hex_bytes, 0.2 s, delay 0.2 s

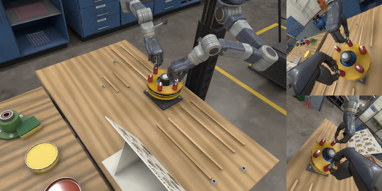R 92 721 985, 1 100 0, 45 -1 -89, 12, tips 14 34 124, 23 62 125, 7 60 124, -10 41 59, -21 41 54. L 185 722 863, -1 100 -2, 99 1 -11, 11, tips 15 -32 124, 23 -59 125, 6 -58 125, -10 -42 58, -21 -41 53. Base. Camera 896, 3 70 72, 100 -4 0

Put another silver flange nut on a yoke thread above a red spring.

8027FF82E800800800FFF800800800800800800800800800800800800800800800803800829800800800FFF800800800800800800800800800800800800800800800800800800
